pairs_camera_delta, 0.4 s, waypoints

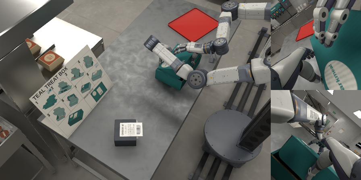R 281 -188 1392, -39 42 82, -86 -49 -15, 96, tips 14 -21 118, 21 106 124, 4 107 125, -13 107 122, -28 104 102. L 181 -196 1500, 11 65 76, -53 68 -50, 88, tips 15 5 125, 21 -98 125, 4 -98 125, -12 -98 122, -28 -98 105. Base. Camera 2010, 0 -58 -81

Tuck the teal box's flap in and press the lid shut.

R: position x=-1 y=+5 z=+9 rotation rx=+1.3 ry=-2.7 rz=+2.1 thumb thumb_x=-3 thumb_y=+5 thumb_z=+2 middle middle_x=+0 middle_y=+0 middle_z=+0 ring ring_x=+0 ring_y=+0 ring_z=+0 little little_x=+0 little_y=+0 little_z=+0 | L: position x=+0 y=+0 z=+0 rotation rx=+0.0 ry=+0.2 rz=+0.2 grip=+1 thumb thumb_x=+0 thumb_y=-1 thumb_z=+0 index index_x=+2 index_y=+0 index_z=+0 middle middle_x=+0 middle_y=+1 middle_z=+0 ring ring_x=+0 ring_y=+0 ring_z=+0 little little_x=+0 little_y=+0 little_z=+0
